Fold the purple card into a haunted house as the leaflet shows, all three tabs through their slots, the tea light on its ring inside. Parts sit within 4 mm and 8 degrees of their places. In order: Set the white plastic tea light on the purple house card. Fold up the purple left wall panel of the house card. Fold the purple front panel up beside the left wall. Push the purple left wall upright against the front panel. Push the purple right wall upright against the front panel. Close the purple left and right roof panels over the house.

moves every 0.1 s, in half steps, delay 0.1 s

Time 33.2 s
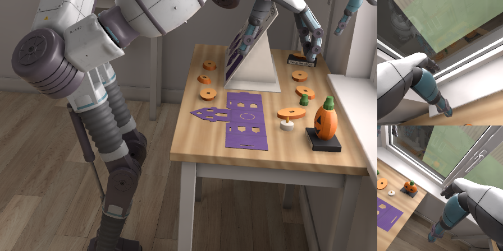C526 R553584522500600501600500499119t521486652i530630654m506630655e434592504 L639604645500600500400500501119t521513652i530370654m506370654e540590725

hold
B498499500
B491496499
B482492498
B472489497
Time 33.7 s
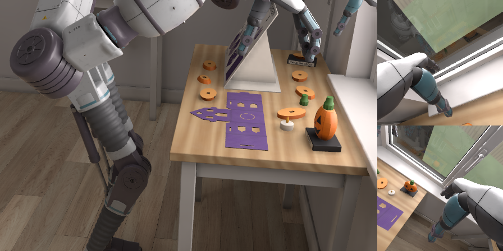C526 R551584521499600501600501499119t521486652i530630654m506630655e433592504 L637605644499600500400499501119t521513652i530370654m506370654e539590724

B463485496
B456482495
B450479495
B445477494
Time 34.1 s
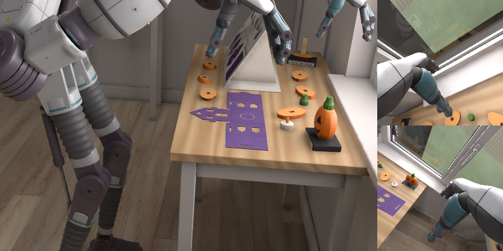C526 R532584513500600501600500498119t521486652i530630654m506630655e416592498 L620604634500600500400500502119t521513652i530370654m506370654e525590717

B440476494
B437475493
B436474493
B437474493
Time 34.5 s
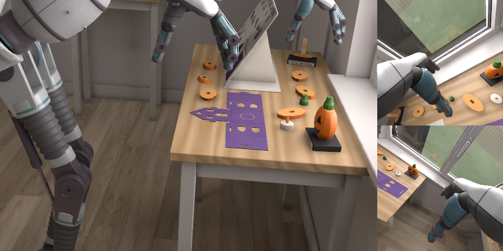C526 R504584501500600501600500496119t521486652i530630654m506630655e388592489 L593604621500600501400500504119t521513652i530370654m506370654e501590706

B438474494
B440475494
B444477494
B450480494
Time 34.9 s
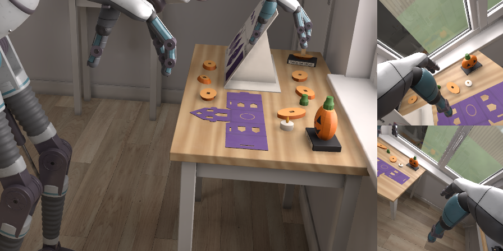C526 R474584489500600501600500494119t521486652i530630654m506630655e358592479 L566604607500600501400500506119t521513652i530370654m506370654e475590694

B456482495
B464485496
B472489497
B481492498
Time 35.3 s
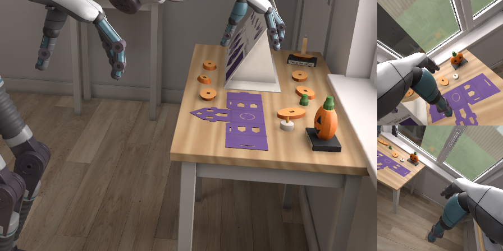C526 R453584481500600501600500492119t521486652i530630654m506630655e336592472 L547603598500600501400500507119t521513652i530370654m506370654e456590685

B489496499
hold
hold
hold
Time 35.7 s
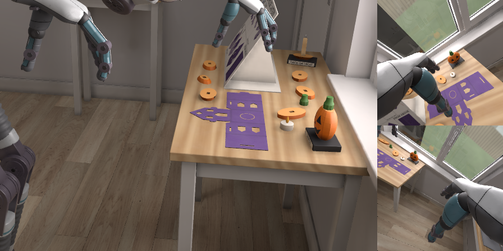C526 R449584480500600501600500492119t521486652i530630654m506630655e329592471 L543604596500600501400500508119t521513652i530370654m506370654e450590683

hold
hold
hold
hold
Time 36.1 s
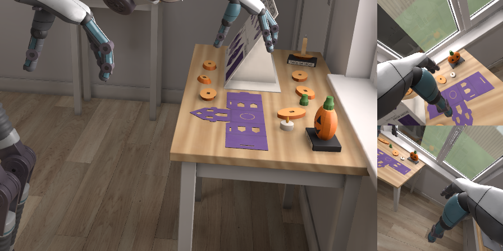C526 R449584480500600501600500492119t521486652i530630654m506630655e330592471 L543604596500600501400500508119t521513652i530370654m506370654e451590683

hold
hold
R512506514501496498500 L516510497500496500500t500497501i500503501m500503500
R526514531501492496500 L535522490500492500500t500494501i500507501m500507500
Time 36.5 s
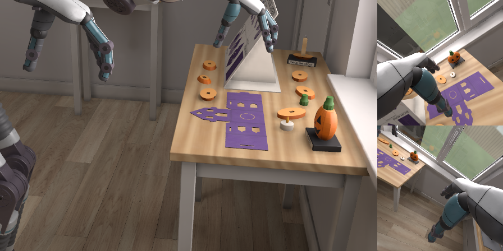C526 R450584480500600501600500492119t521486652i530630654m506630655e330592471 L544604596500600500400500507119t521513652i530370654m506370654e451590683

R545524552499486496500 L558542482500488500500t500490501i500510501m500510500
R561530567500482494500 L579554476501484498500t500489501i500510500m500511500
R569534576500480492500 L589560475499482497500t500489500i500510500m500511500
R570534578503480490500e548522513 L590560474499482497500t500489500i500510500m500511500
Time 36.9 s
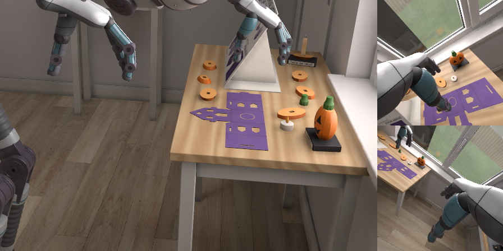C526 R460589492503600501600497503119t521486652i530630654m506630655e335593470 L557613593499600501400499497099t522502654i530383655m506381654e453588674

R568534578503480490500e550528520 L587562477499482496500t500490500i500510500m500511500
R567534580502480488500e552528522 L581560477500482494500t500490500i500511500m500511500
R567536580502480488500e553528525 L562566482499486496500t500489500i500511500m500511500
R567536580503480490500e556530530 L542574488501490496500t500490500i500510500m500510500
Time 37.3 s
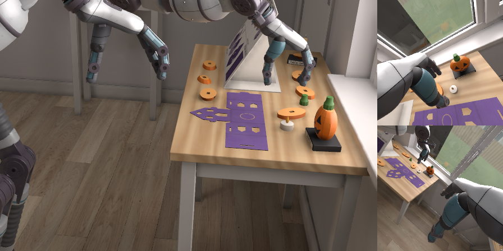C526 R475597509509600502598490518119t521486652i530630654m506630655e347597473 L575627587500600500401500484074t522489654i530396655m506395654e458582658

R567534580503480490500e559530533 L523574494t500492500i500504500m500505500
R569534580501478490500e558530537 L507574498t500498500i500503500m500504500
R567536580501478490500 L499566502499500497500t500498500
R569532580504480489500 L500540500t500497499i500505499m500503499
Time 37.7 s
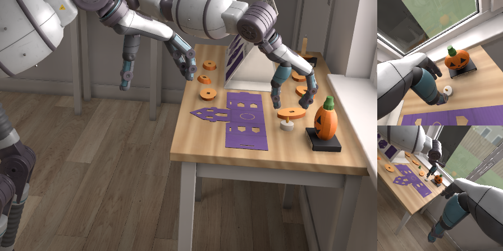C526 R490604526515599505593485533119t521486652i530630654m506630655e360603479 L579643586500600501402501481058t522481654i530403655m506403655e458580649

R567534580503480490500 L500522500t499500500i500501500m500501500
R567536580501480490500 Lt499500500
R570534578501480490500e558524549 Lt500501500
R568536578501480490500e557522551 Lm500499500
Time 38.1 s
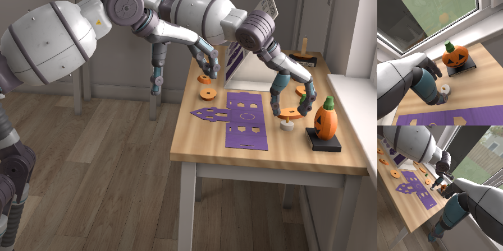C526 R505611543520598508586479546119t521486652i530630654m506630655e373607487 L579647586502600500402502482056t521481653i530404655m506404654e457581648

R567540573503480490500e554518548
R564546564503482490500
R555562540502488494500
R544576514501494496500
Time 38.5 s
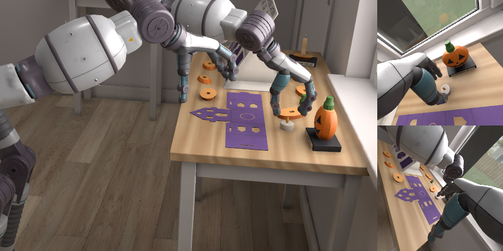C526 R519620558524596512578474557119t521486652i530630654m506630654e385611497 L579647586502600500402502482056t521480653i530404655m506404654e457581648

R528570496
R518552491
R508528494
hold
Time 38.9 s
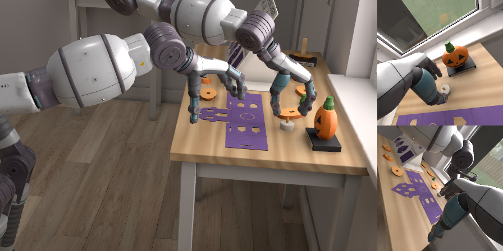C526 R525633557524596513577473558119t521486652i530630654m506630654e388612501 L579647586502600500402502482056t521480653i530404655m506403654e457581648

hold
hold
L497520501
L496536501499500502500
L496542501
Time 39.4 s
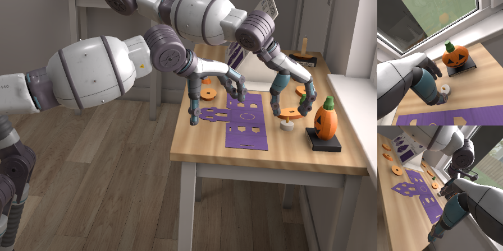C526 R525634557525596513577472558119t521486652i530630654m506630654e387612501 L579648586502600500402502482056t521480653i530404655m506403654e457581648

L501530498e503494499
L500518500e505492504
hold
hold
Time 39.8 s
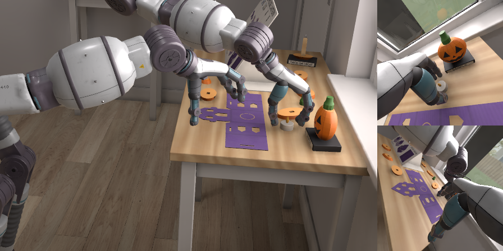C526 R525634557525596513577472558119t521486652i530630654m506630654e387613501 L578655587501600500402501482056t521480653i530404655m506403654e457581647

hold
hold
L501504498
L501510498
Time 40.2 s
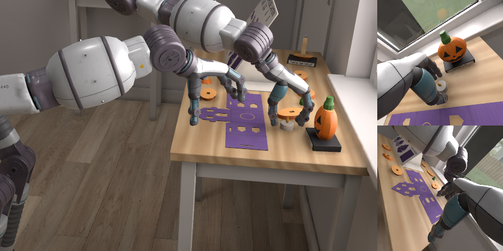C526 R525634557525596513577472558119t521486652i530630654m506630654e387613501 L578655587501600500402501482056t521480653i530404655m506403654e457581647

L499512497501500498500e504496501
L500512500e505494504
L502510501e504494501
L498512499e503496499
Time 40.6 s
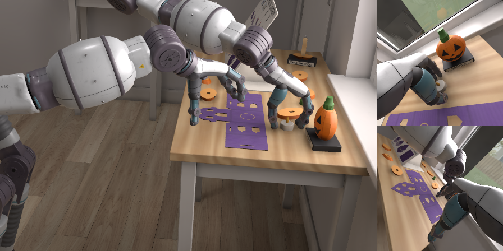C526 R525634557525596513577472558119t521486652i530630654m506630654e387612501 L578657586502600501402502482056t521481653i530404655m506403654e458580646

L500500500e497504501
Le496506501
hold
L500500500
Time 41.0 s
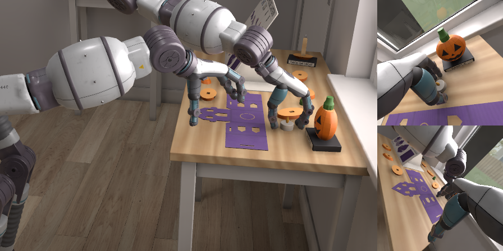C526 R525634557525596513577472558119t521486652i530630654m506630654e387613501 L578657586501600500402501482056t521480653i530404655m506403654e458580646

hold
hold
L500498500
Lt500499500i500502500m500502500
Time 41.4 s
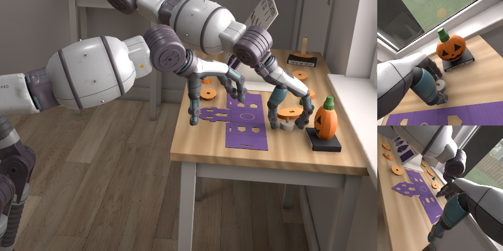C526 R525634557525596513577472558119t521486652i530630654m506630654e387612501 L578657586502600500402502482056t521480653i530404655m506403654e458580646

L500498500500498500500t500495500i500506500m500505500
Lt500492500i500509500m500508500
Lt500489500i500511500m500510500
Lt500490500i500506500m500511500
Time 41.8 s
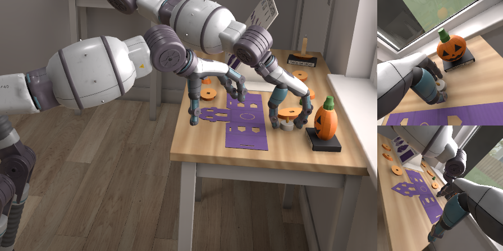C526 R525634557525596513577472558119t521486652i530630654m506630654e387612501 L578657586502600500402502481044t521475653i530411655m506409654e458580646

Lt500492500i500506500m500505500
Lt500498500i500504500m500505500
Lt500501500m500500499
Lt500497499i500504499m500501500
R500500500 Lt501492498i500505498m500501499
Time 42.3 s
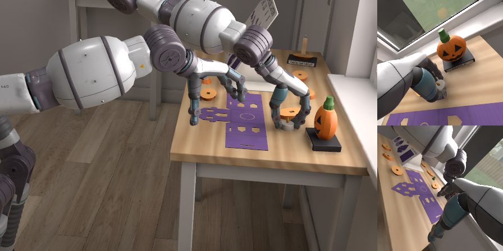C526 R525634557525596513577472558119t521486652i530630654m506630654e387612501 L578656586502600500402502481031t521469653i530417655m506417654e458580646

Lt501494499i500503499
Lt500498500i500501500m499500500
L500498500t500497499i500502499
L500490500t500496499i500504499m500501500
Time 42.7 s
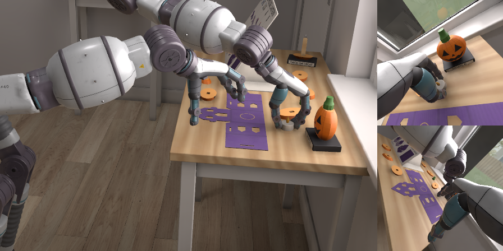C526 R525634557525596513577472558119t521486652i530630654m506630654e387612501 L578657586502600500402502481030t522468653i530417655m506417654e458580646

L498476499
L497454501500502500500t500498500i500502500m501500500
L492438506t501497500
L471446520500508500500t501496499i500503499m500501499
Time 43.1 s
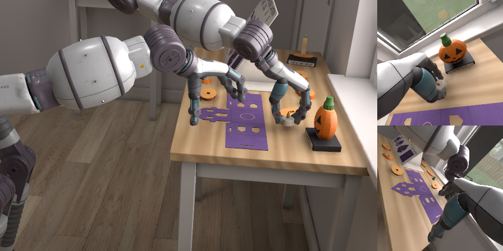C526 R525634557525596513577472558119t521486652i530630654m506630654e387612501 L578651586502600500402502481030t521468653i530417655m506417654e458580649

L446468533499516502500t501495499i500504499
L426490548499520502500t501494499i500505499e465548613
L419498552499522502500t501493499e459544617
L419506552499522502500i500505499m500502500e455538610
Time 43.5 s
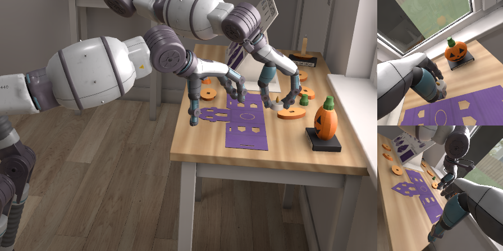C526 R525634557525596513577472558119t521486652i530630654m506630654e387612501 L568643592502600500400502491030t522468653i530417655m506417654e454588667

L422516547499522502500t501492498i499507498m500503500
L448528532499516502500
L474546517t501492498m500503499
L490548505t501493499i500506499m500502500
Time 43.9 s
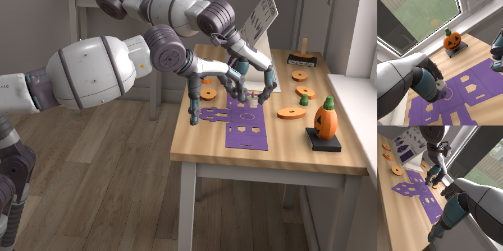C526 R525634557525596513577472558119t521486652i530630654m506630654e387612501 L553646602503600500400503505029t522468653i530418654m506418654e445595687

L497538501t500494499i500505499
L502516501
L500504500
hold
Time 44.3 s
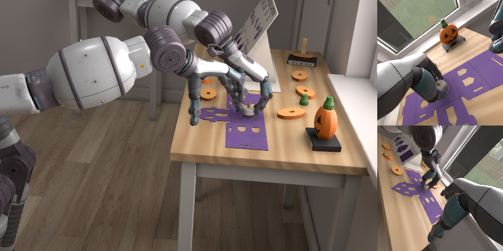C526 R525634557525596513577472558119t521486652i530630654m506630654e387613501 L552653603502600500400502506029t522468653i530418655m506418655e443597687

hold
L500502500
L502506501500502500500
L501510503
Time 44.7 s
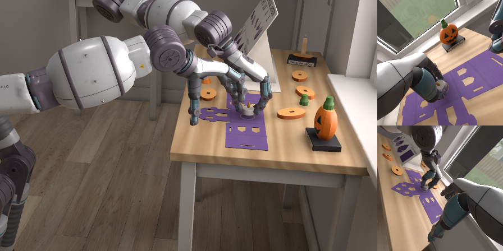C526 R525634557525596513577472558119t521486652i530630654m506630654e387612501 L552653603502600500400502506029t522468653i530418655m506418655e443598687

L503510505502502501500
L503510503
L502508501
L500508500
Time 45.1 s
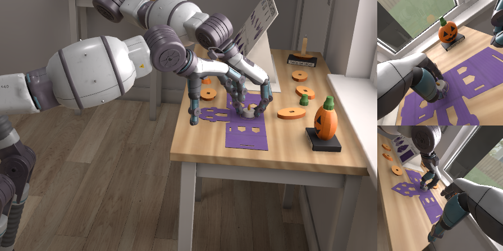C526 R525634557525596513577472558119t521486652i530630654m506630654e387612501 L552656603501600500400501507029t522468653i530418655m506418655e443597686

L500508500
L500500500t501493499m500502499
hold
hold
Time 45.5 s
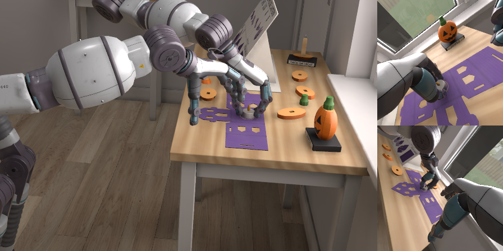C526 R524634557525596513577472558119t521486652i530630654m506630654e387612501 L552656603501600500400501507029t522468653i530418655m505419654e442598686

hold
hold
hold
L498498499
L499498497
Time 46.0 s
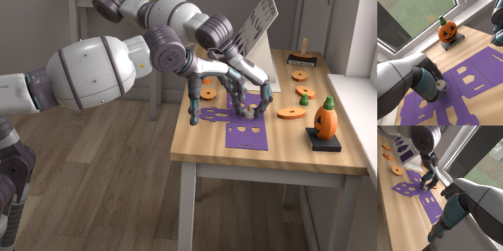C526 R525634557525596513577472558119t521486652i530630654m506630654e387613501 L552656603501600500400501507029t522468653i530418655m505419654e442598686

hold
hold
L501500498
Lt500495499i500503499
L500502500t500498500i500501500m500501500
